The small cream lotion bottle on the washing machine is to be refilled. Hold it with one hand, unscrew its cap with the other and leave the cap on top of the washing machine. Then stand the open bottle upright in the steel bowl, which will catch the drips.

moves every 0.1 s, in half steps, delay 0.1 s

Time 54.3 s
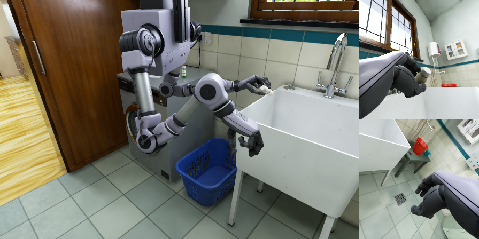C528 R546606393501599490597497477034t515522624i523571626m505571625r489540566l473537560e471615426 L606605513566539435442580489023t516471623i522433625m505432624r488457556l472460550e483618561

L546500396494538529500
L544500393496540531500
L540498392500542533500
L534494388500542533500
L530490387503544533500
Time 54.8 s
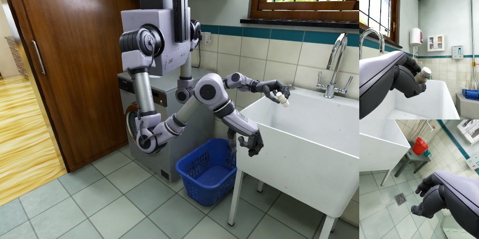C528 R546606393501599489597497477034t515522624i523571626m505571625r489540566l473537560e471615426 L615605484527550418422561512023t515471623i522433625m505432624r488457556l472460550e509622547

L526486388503546533500
L523478388504546531500
L517472388505546533500
L510464386507546532500
L506460387507546532500t502474490
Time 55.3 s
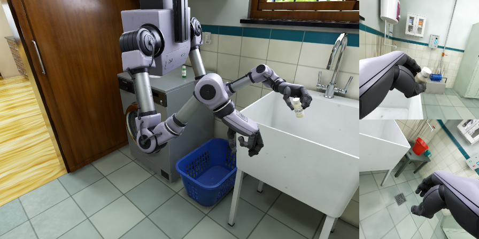C528 R546605393501599489597497477034t515522624i523571626m505571625r489540566l473537560e471615426 L618600455477554419419536547023t515471623i522433625m505432624r488457556l472460550e537613530

L500456390507542534500
L494458392507536534500
L487464393508530533500
L482474400508524530500
L482484417506516524500
